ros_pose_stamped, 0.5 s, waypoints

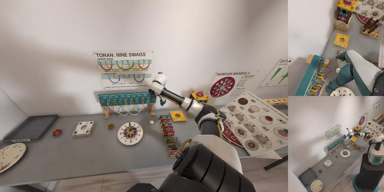R 425 -572 249, 59 10 -80, -58 -65 -50, 96, tips 15 -12 123, 21 101 126, 4 106 125, -12 107 121, -27 101 104. Base. Head -45 35. Camera 56 -69 717, 58 -58 -58, -71 -71 0
pose: {position: {x: 0.4246, y: -0.5718, z: 0.2488}, orientation: {x: -0.869, y: 0.384, z: -0.262, w: 0.171}}
gripper: {position: 0.0960}
thumb: {thumb_x: 0.0149, thumb_y: -0.0119, thumb_z: 0.1231}
index: {index_x: 0.0207, index_y: 0.1014, index_z: 0.1255}
middle: {middle_x: 0.0043, middle_y: 0.1062, middle_z: 0.1255}
ring: {ring_x: -0.0123, ring_y: 0.1069, ring_z: 0.1215}
little: {little_x: -0.0274, little_y: 0.1008, little_z: 0.1042}
base: {forward: 0.0000, left: 0.0000, turn_left: 0.000}
head: {pan: -0.784, tilt: 0.610}

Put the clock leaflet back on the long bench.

pose: {position: {x: 0.4336, y: -0.5611, z: 0.2751}, orientation: {x: -0.870, y: 0.368, z: -0.278, w: 0.174}}
gripper: {position: 0.0692}
thumb: {thumb_x: 0.0148, thumb_y: 0.0034, thumb_z: 0.1247}
index: {index_x: 0.0208, index_y: 0.0852, index_z: 0.1253}
middle: {middle_x: 0.0043, middle_y: 0.0847, middle_z: 0.1255}
ring: {ring_x: -0.0123, ring_y: 0.0850, ring_z: 0.1216}
little: {little_x: -0.0276, little_y: 0.0816, little_z: 0.1090}
